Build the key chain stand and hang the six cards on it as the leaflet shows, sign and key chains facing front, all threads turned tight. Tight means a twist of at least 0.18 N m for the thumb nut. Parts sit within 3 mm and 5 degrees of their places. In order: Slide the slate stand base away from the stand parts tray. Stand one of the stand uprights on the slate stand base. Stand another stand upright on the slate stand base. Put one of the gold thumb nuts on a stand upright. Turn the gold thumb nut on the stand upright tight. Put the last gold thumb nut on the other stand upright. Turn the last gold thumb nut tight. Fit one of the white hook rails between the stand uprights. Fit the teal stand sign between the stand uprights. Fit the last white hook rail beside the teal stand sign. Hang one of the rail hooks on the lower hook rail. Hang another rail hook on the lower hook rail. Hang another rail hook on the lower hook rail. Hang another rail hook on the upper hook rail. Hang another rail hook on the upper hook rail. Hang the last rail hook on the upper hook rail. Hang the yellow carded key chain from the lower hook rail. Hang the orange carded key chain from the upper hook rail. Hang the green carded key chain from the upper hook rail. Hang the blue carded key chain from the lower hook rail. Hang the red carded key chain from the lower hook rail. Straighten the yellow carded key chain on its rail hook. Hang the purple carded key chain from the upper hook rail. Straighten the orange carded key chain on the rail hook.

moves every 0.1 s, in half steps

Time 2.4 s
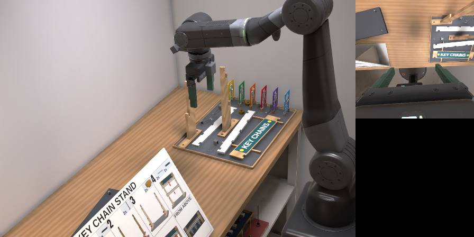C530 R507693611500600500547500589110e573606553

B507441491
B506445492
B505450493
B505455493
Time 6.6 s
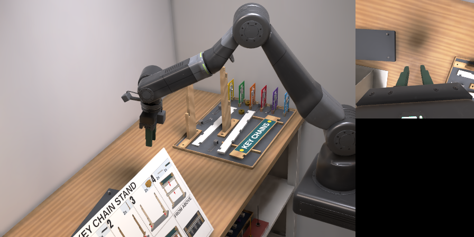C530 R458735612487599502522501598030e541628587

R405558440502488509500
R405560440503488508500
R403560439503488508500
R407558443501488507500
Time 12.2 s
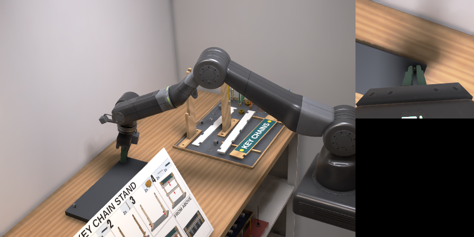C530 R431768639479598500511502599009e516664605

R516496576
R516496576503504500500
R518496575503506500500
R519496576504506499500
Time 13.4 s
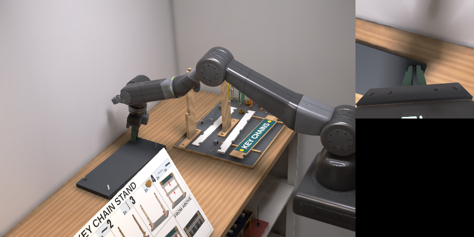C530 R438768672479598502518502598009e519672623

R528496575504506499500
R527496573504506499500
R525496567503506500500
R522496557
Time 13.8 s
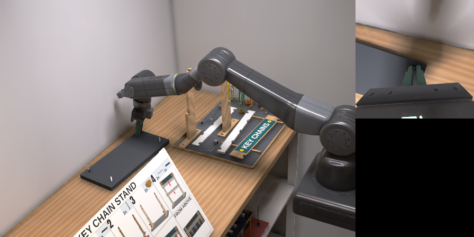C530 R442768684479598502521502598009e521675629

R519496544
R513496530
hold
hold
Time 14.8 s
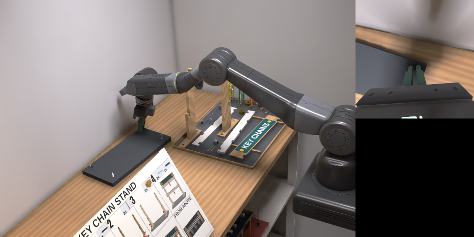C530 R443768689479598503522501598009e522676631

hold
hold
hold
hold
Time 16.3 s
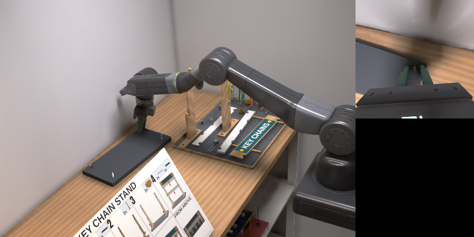C530 R444768688480598503522501598030e522675630

R512460499500504500506
R525436496502518499500
R539424492503534495500
R553412489505550493500
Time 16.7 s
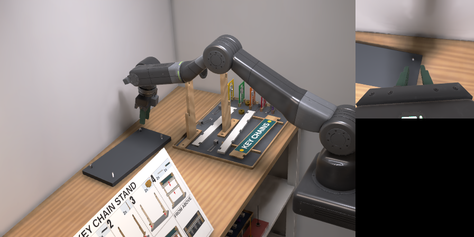C530 R450754688482598508539499592036e525664628

R560412489504560492500
R561412487507566492500
R557414486507566492500
R555414482508566494500
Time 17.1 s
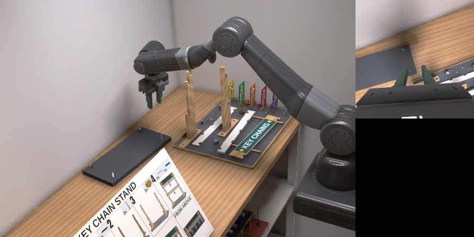C530 R462736685494598519576493564036e533647621

R553414484512566496500
R549414482513566497500
R547416479514564499500
R548418480518564501500
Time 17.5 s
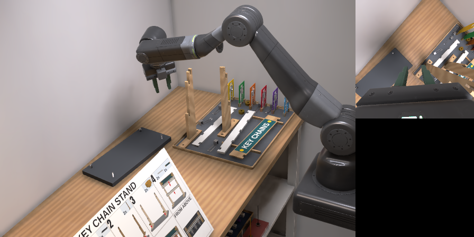C530 R472718681506596529597488521036e540636614

R551418480520564502500
R556422481522564506500
R563426483523562507500
R570432483523560507500
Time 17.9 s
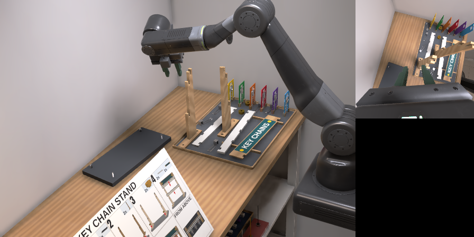C530 R484702678518590539596493474036e548627607

R570442486523558507500
R558472496519542505500
R538500506510522503500
R519508508503510500500
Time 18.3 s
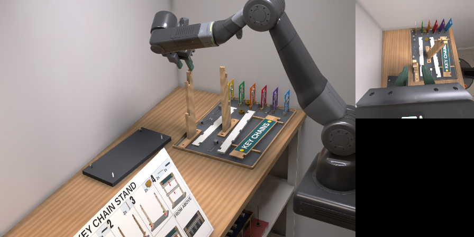C530 R494697677525587543586500449036e554622604

hold
hold
hold
R504506502
R506516508
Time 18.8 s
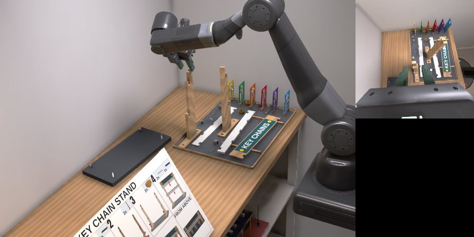C530 R495698678526587543586500448036e554622604

R511530514
R512540519
R513540520
R514536517
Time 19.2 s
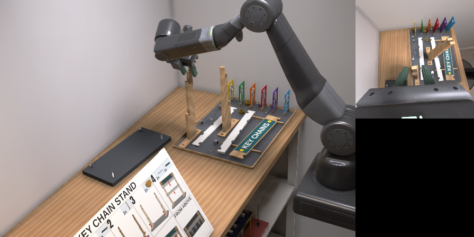C530 R497705681526587543586500448036e553624607

R509524511
R507514505
R504504502
hold
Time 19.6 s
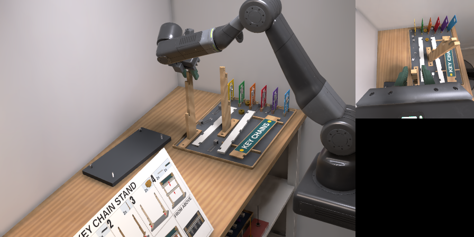C530 R498709683526587543586500449036e552624608

hold
R502498499500500500464
hold
hold
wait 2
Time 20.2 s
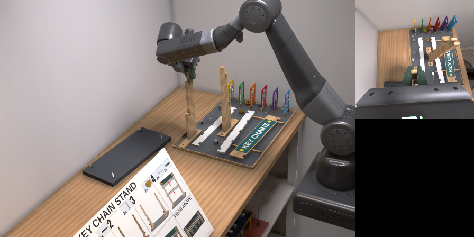C530 R498709683526587543586500449012e552624608

hold
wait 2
R502490499
R502478499
R494464499500494500500
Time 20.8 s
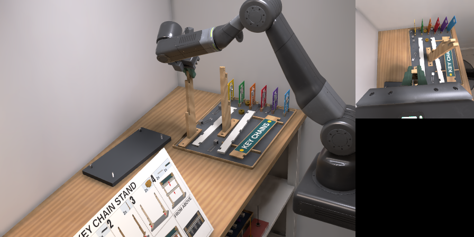C530 R498707683526587543586500449012e553624608

R482458499498486501500
R457460501494472502500
R434468501490456500500
R419476500488444501500
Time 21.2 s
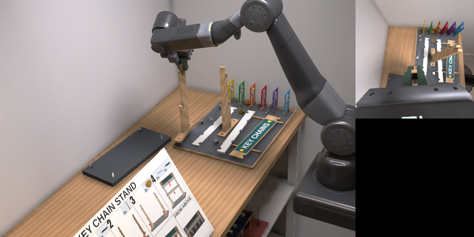C530 R489700683517589543594498467012e552624608

R415482498490440503500
R418492496491440505500
R421502496495438504500
R426500500498438504500
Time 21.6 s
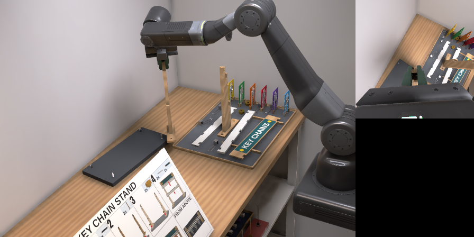C530 R471698683497592540599499511012e548627608

R431494503504438505500
R436486509507438505500
R439482510508440507500
R440482511508440507500
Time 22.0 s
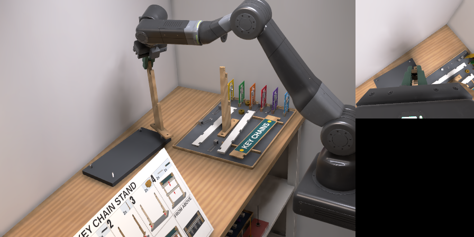C530 R457696685476590537585500553012e546630610

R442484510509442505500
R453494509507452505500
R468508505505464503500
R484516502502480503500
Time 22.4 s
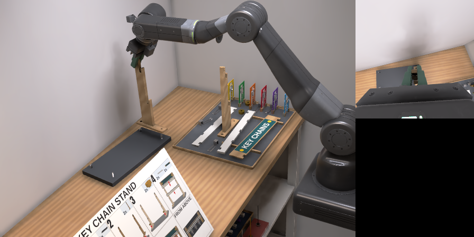C530 R446696687461587530561499579012e543634614

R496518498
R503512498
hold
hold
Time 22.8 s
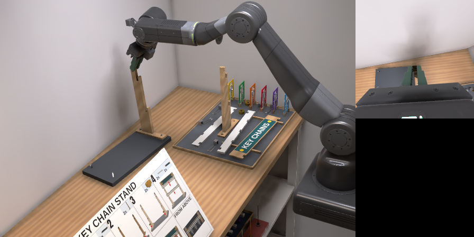C530 R446698687460587529559500581012e543634614

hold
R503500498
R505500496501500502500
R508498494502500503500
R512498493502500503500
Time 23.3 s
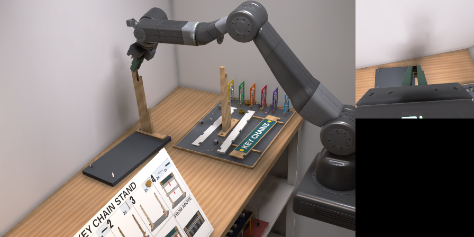C530 R446699686459586530559500581011e544633613

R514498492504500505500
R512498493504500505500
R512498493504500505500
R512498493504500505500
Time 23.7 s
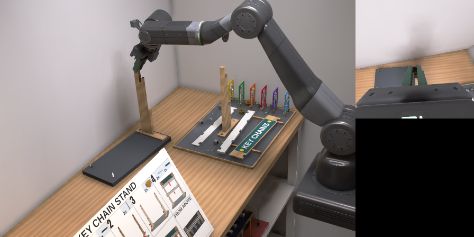C530 R448699685456584532559500581011e547630612

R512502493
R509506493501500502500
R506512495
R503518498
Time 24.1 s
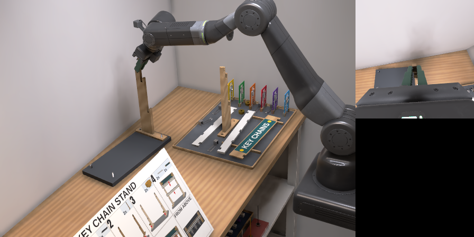C530 R450698684454582534559500581012e549627610

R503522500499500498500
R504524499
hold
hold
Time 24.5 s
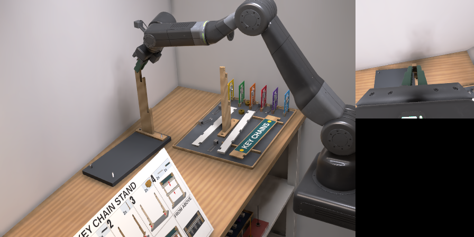C530 R450698684453581534559500581012e549627610

R505520496498500497520
R503516498
R503512498499500496500
R503508500500500497500
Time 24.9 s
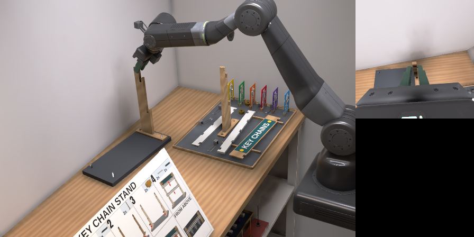C530 R450700684453581534559499581028e549628610

R503494500
R504492499
hold
hold
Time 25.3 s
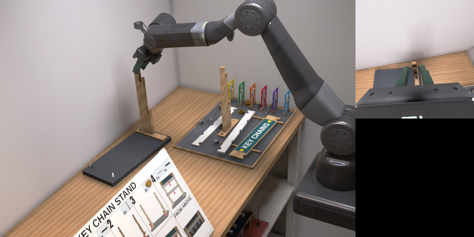C530 R450699684453581535559499581032e549627610

hold
hold
R508488494
R515478490500498500500
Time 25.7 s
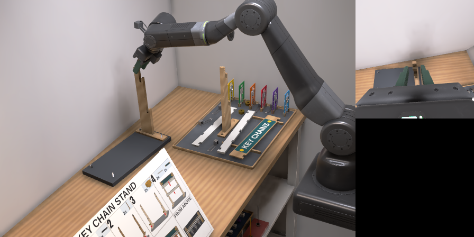C530 R450698683453581535558499581032e549627610

R530466487499494498500
R544462488498486497504
R560472496498470494500
R574486503497454490500
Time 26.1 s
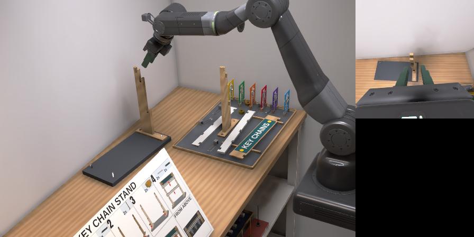C530 R458692682452583528549499587032e557621609

R581496510496444488500
R585502512493440488500
R589506509494438489500
R592506507495436491500
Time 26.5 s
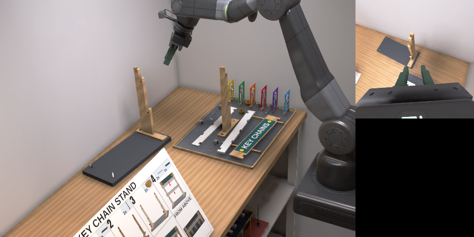C530 R478693684452588501502500600036e566619614

R597508500493436495500
R600510495493436501500
R602512494492436503500
R605510494492438506500
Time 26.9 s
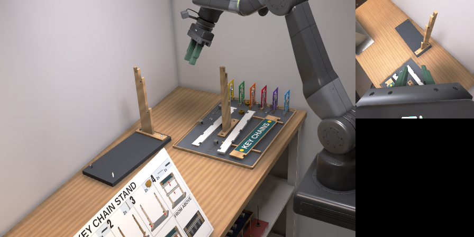C530 R499695684456586475457504590036e573618621

R607508500492438509500
R610504508490438513500
R612500516490440516500
R607500520490444516500
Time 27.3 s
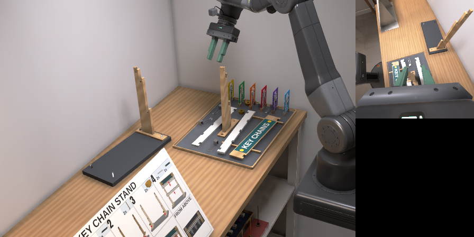C530 R522696686463580452422502563036e578621630

R573508509491460512500
R533520494495478507500
R509516488498490501500
hold
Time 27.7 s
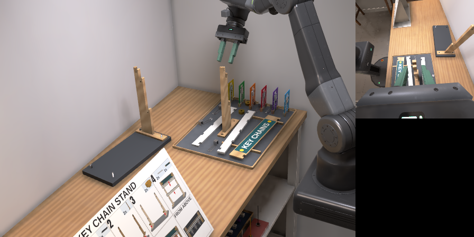C530 R529698686467576444414500551036e580623635

hold
hold
R499504493
R496512485
R490524477
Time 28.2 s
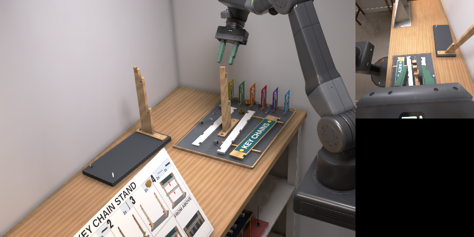C530 R528700685467576444414500550036e579623635

R485534471
R484534470
R488530471502500499500
R492520481
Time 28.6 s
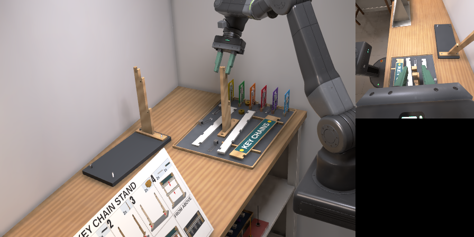C530 R525707679468577444414500550036e577623633

R496510488
R498504494
hold
hold
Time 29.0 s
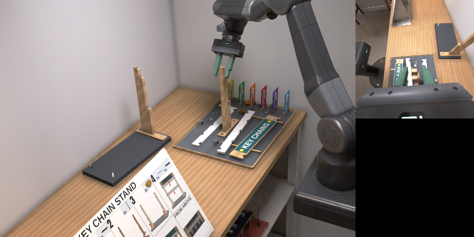C530 R525709678468577445414500551036e577623633

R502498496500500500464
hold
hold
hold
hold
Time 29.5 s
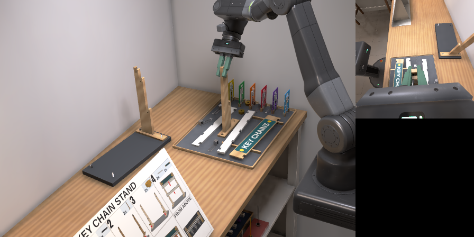C530 R525709678468577445414501551012e577623633

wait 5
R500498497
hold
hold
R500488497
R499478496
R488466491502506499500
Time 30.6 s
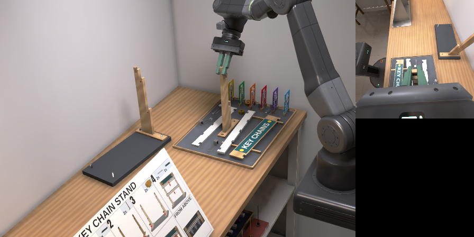C530 R524706678468577445414501551012e577622632

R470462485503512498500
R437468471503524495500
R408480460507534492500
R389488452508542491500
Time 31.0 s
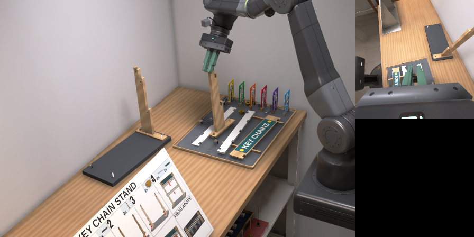C530 R509701672462581454425503567011e576619624

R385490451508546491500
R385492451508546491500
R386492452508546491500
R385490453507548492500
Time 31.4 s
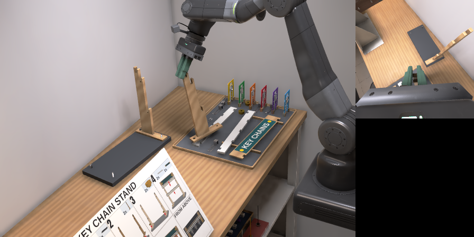C530 R484699662456586473452503588011e570616614

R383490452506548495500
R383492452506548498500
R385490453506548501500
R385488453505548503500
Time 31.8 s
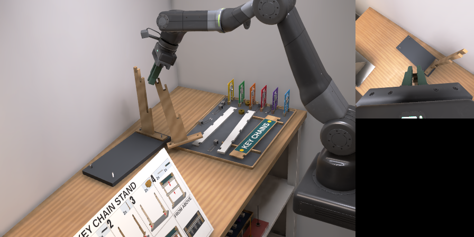C530 R462698654452587490481501598011e562618605

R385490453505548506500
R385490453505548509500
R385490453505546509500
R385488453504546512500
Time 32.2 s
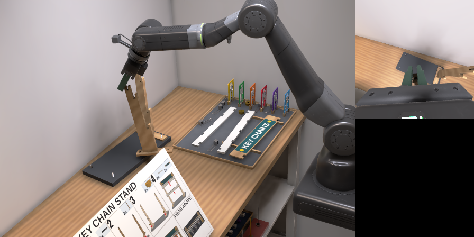C530 R435696642448585512519497598011e549624598

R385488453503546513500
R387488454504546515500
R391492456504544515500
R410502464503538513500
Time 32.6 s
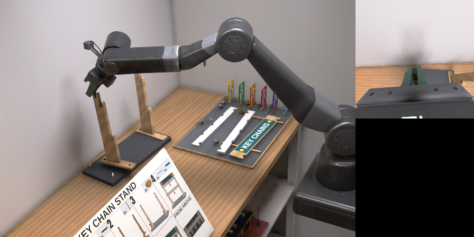C530 R411694633447579531550499587011e532637590

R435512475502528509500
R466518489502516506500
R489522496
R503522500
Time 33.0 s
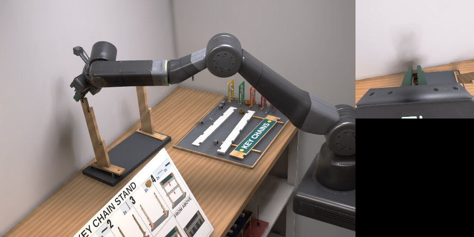C530 R404696630447576538559500581011e524646586

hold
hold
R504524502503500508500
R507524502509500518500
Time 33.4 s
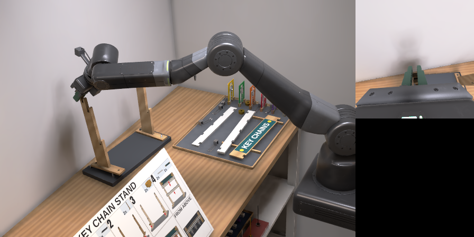C530 R403696630443572540559501581012e525645586

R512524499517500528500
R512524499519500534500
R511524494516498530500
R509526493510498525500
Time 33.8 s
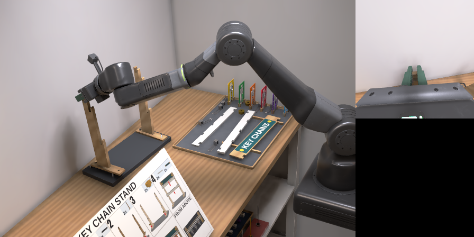C530 R405695630429551549558501581012e531638586

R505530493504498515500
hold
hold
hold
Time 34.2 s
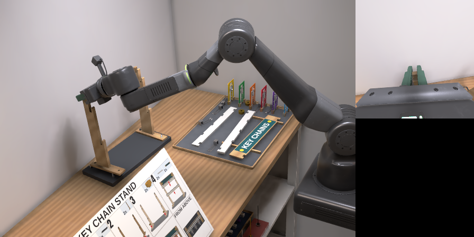C530 R405695629427547550557502582012e532637587

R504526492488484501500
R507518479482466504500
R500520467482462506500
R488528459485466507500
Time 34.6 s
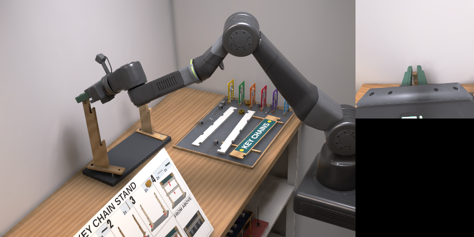C530 R405694626418547532541509591012e536633590

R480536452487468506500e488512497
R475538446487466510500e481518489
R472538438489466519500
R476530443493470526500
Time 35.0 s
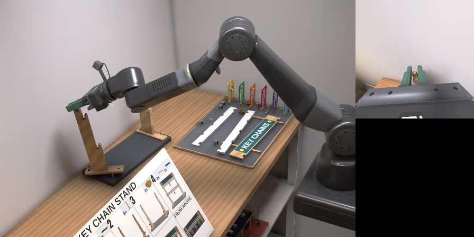C530 R399695614408538508515518597015e533636589

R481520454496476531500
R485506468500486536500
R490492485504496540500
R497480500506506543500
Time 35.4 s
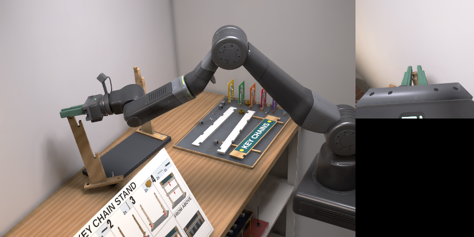C530 R394696606400509496498518598012e528641587

R503470513507514545500
R511472530511522543500
R519480541514532540500
R532490551516542533500
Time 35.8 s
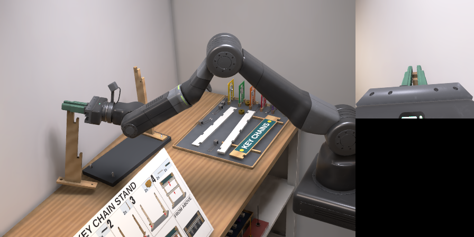C530 R396691612403478514512510599012e524646585

R542500556515548529500
R550508560513552520500
R553516560512556516500
R547514547510546510500
